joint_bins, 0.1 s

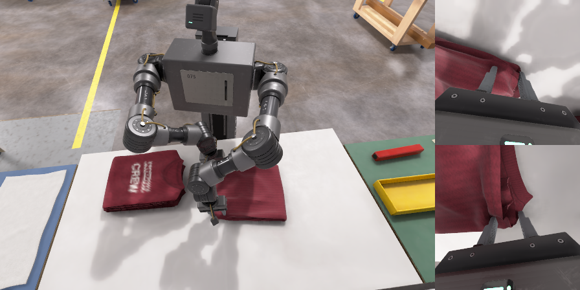R joints 91 -10 -116 118 -54 -16 23, 298 61 22, -4 21 -98, 16 -96 -22, 45. L joints 95 0 -123 83 -69 9 2, 520 101 21, -3 19 -98, 16 -97 -19, 44. Torso joints 720. Base. Camera 868 188 956, -60 -13 -79, -17 98 -3

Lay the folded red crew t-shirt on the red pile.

129 126 128 127 127 130 129 105 128 128 128 128 128 127 129 103 128 128 128 128
